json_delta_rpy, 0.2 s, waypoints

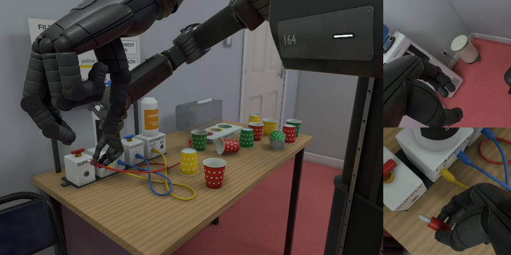R 486 -438 96, 61 25 -76, -53 -58 -62, 8, tips 12 30 104, 20 51 105, 5 51 105, -8 36 47, -18 35 43. L 452 119 355, 0 0 -100, -97 -26 0, 23, tips 13 -21 104, 20 -57 105, 6 -57 105, -8 -34 55, -18 -33 50. Base. Camera 430 363 418, -27 -92 -27, -96 28 1

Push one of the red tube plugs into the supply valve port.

{"right": {"position": {"x": 1.6, "y": -1.4, "z": -40.3}, "rotation": {"roll": -0.5, "pitch": 0.2, "yaw": -8.5}, "grip": 0.00, "thumb": {"thumb_x": 4.0, "thumb_y": 20.0, "thumb_z": -8.0}, "index": {"index_x": -1.5, "index_y": -10.5, "index_z": -3.8}, "middle": {"middle_x": -0.3, "middle_y": -10.1, "middle_z": -4.7}, "ring": {"ring_x": -0.1, "ring_y": -0.8, "ring_z": 0.5}, "little": {"little_x": 0.5, "little_y": -0.7, "little_z": 0.7}}, "left": {"position": {"x": 0.2, "y": 0.2, "z": -0.1}, "rotation": {"roll": 0.1, "pitch": 0.1, "yaw": 0.7}, "thumb": {"thumb_x": 0.0, "thumb_y": -0.2, "thumb_z": -0.1}, "index": {"index_x": 0.1, "index_y": -0.6, "index_z": -0.3}, "middle": {"middle_x": 0.0, "middle_y": 0.7, "middle_z": 0.0}, "ring": {"ring_x": 0.0, "ring_y": -0.4, "ring_z": -0.2}, "little": {"little_x": 0.1, "little_y": 0.0, "little_z": 0.1}}, "base": {"forward": 0.0, "left": -0.1, "turn_left": 0.0}}
